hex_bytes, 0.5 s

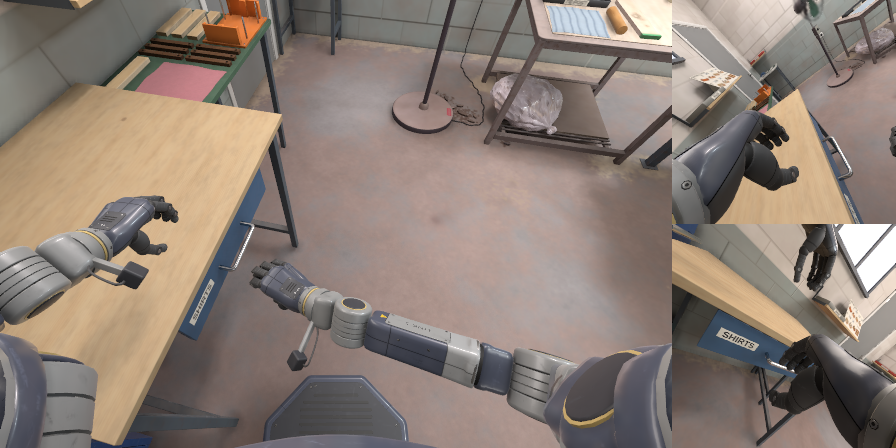R -152 660 245, -43 86 28, -71 -52 47, 42, tips 15 18 125, 21 75 126, 3 76 126, -12 76 122, -28 78 109. L -320 494 299, 5 95 31, -14 31 -94, 41, tips 15 -18 124, 21 -75 125, 4 -75 125, -13 -76 121, -28 -78 109. Base. Head 0 57. Camera 776, 0 84 54, 100 0 0

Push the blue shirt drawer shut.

73E77D65489C7768E66817FE7B680080184E80180284F80180085080080084080280080080080080080091B800800800800800800800800800800800800800800800800800800800800
